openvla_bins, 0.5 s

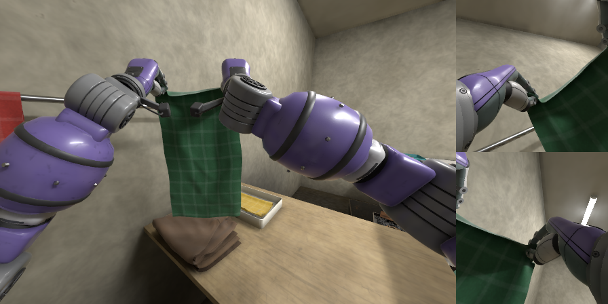R 3 -179 435, -4 0 100, 0 -100 0, 0, tips 19 46 121, 22 56 126, 4 48 123, -12 47 121. L -189 -180 437, -4 0 100, 0 100 0, 0, tips 17 -48 121, 22 -56 127, 4 -50 125, -12 -47 121. Base. Head 0 12. Camera 467, 0 -98 -20

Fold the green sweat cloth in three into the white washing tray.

116 122 134 122 150 131 0 128 128 128 128 128 128 128 128 128 128 128 128 120 115 165 121 151 133 0 128 128 128 128 128 128 128 128 128 128 128 128 128 128 128 128 128
